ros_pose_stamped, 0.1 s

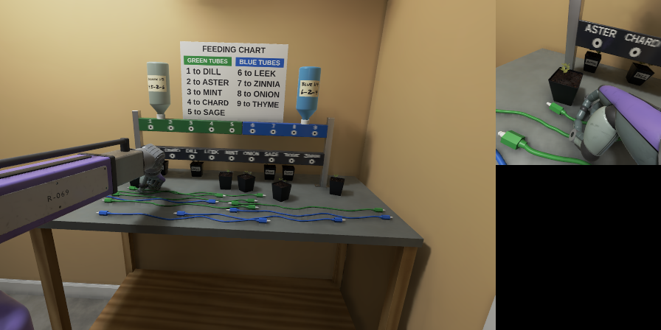R 691 257 -1, -17 41 -90, 95 31 -4, 0, tips 18 39 104, 21 51 102, 7 32 77, -8 29 70, -17 30 60. Base. Camera -4 -509 402, 87 40 -28, 42 -91 3
pose: {position: {x: 0.6914, y: 0.2567, z: -0.0012}, orientation: {x: -0.577, y: -0.784, z: -0.118, w: 0.194}}
gripper: {position: 0.0000}
thumb: {thumb_x: 0.0181, thumb_y: 0.0386, thumb_z: 0.1041}
index: {index_x: 0.0208, index_y: 0.0510, index_z: 0.1016}
middle: {middle_x: 0.0066, middle_y: 0.0323, middle_z: 0.0771}
ring: {ring_x: -0.0081, ring_y: 0.0290, ring_z: 0.0697}
little: {little_x: -0.0165, little_y: 0.0299, little_z: 0.0605}
base: {forward: 0.0000, left: 0.0000, turn_left: 0.000}

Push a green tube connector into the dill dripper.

pose: {position: {x: 0.6927, y: 0.2569, z: -0.0006}, orientation: {x: -0.588, y: -0.772, z: -0.060, w: 0.231}}
thumb: {thumb_x: 0.0184, thumb_y: 0.0447, thumb_z: 0.0998}
index: {index_x: 0.0211, index_y: 0.0458, index_z: 0.0977}
middle: {middle_x: 0.0066, middle_y: 0.0312, middle_z: 0.0731}
ring: {ring_x: -0.0081, ring_y: 0.0280, ring_z: 0.0657}
little: {little_x: -0.0157, little_y: 0.0300, little_z: 0.0593}
base: {forward: 0.0000, left: 0.0001, turn_left: 0.000}
